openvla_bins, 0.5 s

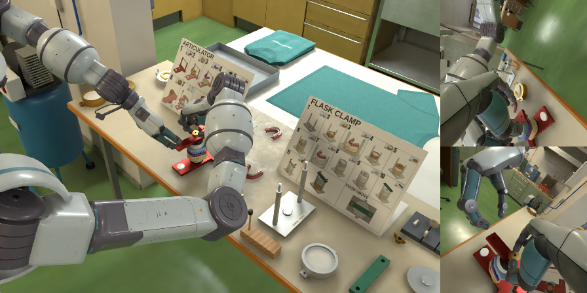R -87 -44 1479, -1 76 65, -86 -33 38, 10, tips 25 35 134, 27 76 135, 9 56 79. L -179 -28 1398, 43 39 81, -66 -48 58, 52, tips 21 -22 153, 30 -94 155, 6 -94 155. Base. Camera 1051, 0 -77 -64

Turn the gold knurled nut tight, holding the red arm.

128 128 128 128 128 128 0 128 128 128 128 128 128 128 128 128 133 129 129 131 131 129 111 128 128 128 128 128 128 128 128 128 128 128 128
